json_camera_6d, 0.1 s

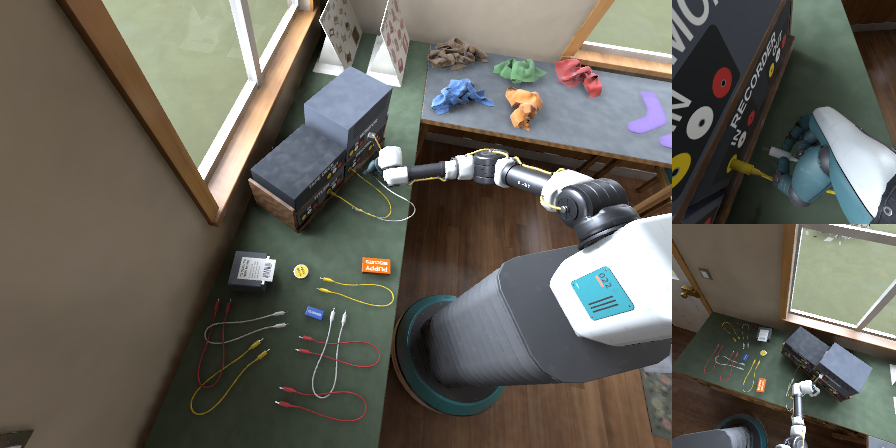R 119 -206 1265, -60 39 70, 56 -42 72, 1, tips 17 35 106, 18 57 108, 7 45 64, -10 43 56, -22 42 51. Base. Camera 1054, 3 -48 -88
{"arm": {"position": [0.119, -0.206, 1.265], "rotation": [-0.572, -0.819, -0.039, 0.556, -0.422, 0.716], "gripper": 0.001, "thumb": [0.017, 0.035, 0.106], "index": [0.018, 0.057, 0.108], "middle": [0.007, 0.045, 0.064], "ring": [-0.010, 0.043, 0.056], "little": [-0.022, 0.042, 0.051]}, "base": [0.000, 0.000, 0.000]}

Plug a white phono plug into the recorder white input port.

{"arm": {"position": [0.119, -0.208, 1.261], "rotation": [-0.571, -0.820, -0.043, 0.560, -0.427, 0.710], "gripper": 0.000, "thumb": [0.018, 0.040, 0.104], "index": [0.019, 0.052, 0.105], "middle": [0.007, 0.045, 0.064], "ring": [-0.010, 0.043, 0.056], "little": [-0.021, 0.041, 0.051]}, "base": [0.000, 0.000, 0.000]}
